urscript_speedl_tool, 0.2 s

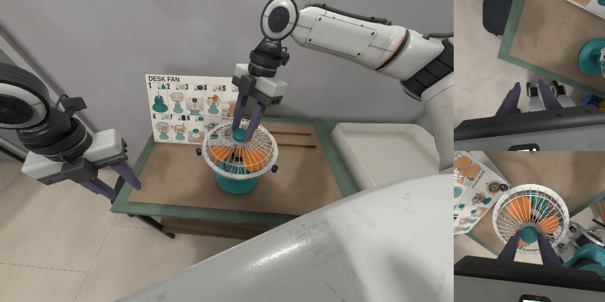R 44 316 330, -20 97 -14, 60 1 -80, 47. L -260 358 165, 0 100 0, 91 0 42, 49. Base. Head -21 51. Camera 579, 0 78 63, 100 0 0

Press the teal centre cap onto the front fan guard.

speedl(in_tool([0.004, 0.002, 0.005, 0.00, 0.00, 0.00]), a=5) # right
rq_move(181) # right
speedl(in_tool([0.000, 0.000, 0.000, 0.00, 0.00, 0.00]), a=5) # left
rq_move(158) # left
set_base([0.000, 0.000, 0.00])
set_head([0.00, 0.00])
